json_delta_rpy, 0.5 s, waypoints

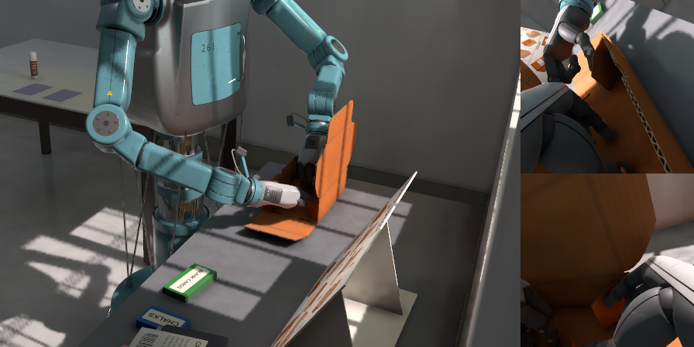R 463 -102 50, -18 86 -47, 98 21 0, 32, tips 15 16 124, 14 82 125, 7 43 74. L 429 12 18, 8 0 -100, -37 93 -3, 18, tips 15 -24 124, 15 -69 125, 6 -44 74. Base. Camera 1202 -1305 763, -52 74 -42, 80 59 5

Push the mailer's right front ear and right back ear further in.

{"right": {"position": {"x": 1.0, "y": 0.1, "z": -0.6}, "grip": 0.31, "thumb": {"thumb_x": 0.8, "thumb_y": 0.4, "thumb_z": -0.1}, "index": {"index_x": 0.9, "index_y": -4.6, "index_z": 0.5}, "middle": {"middle_x": 0.0, "middle_y": 0.1, "middle_z": 0.3}}, "left": {"position": {"x": 0.9, "y": -0.4, "z": -1.0}, "grip": 0.17, "thumb": {"thumb_x": 0.7, "thumb_y": -1.2, "thumb_z": 0.0}, "index": {"index_x": -0.1, "index_y": 0.2, "index_z": 0.7}, "middle": {"middle_x": -0.1, "middle_y": 0.5, "middle_z": -0.5}}, "base": {"forward": 0.0, "left": -0.1, "turn_left": 0.0}}
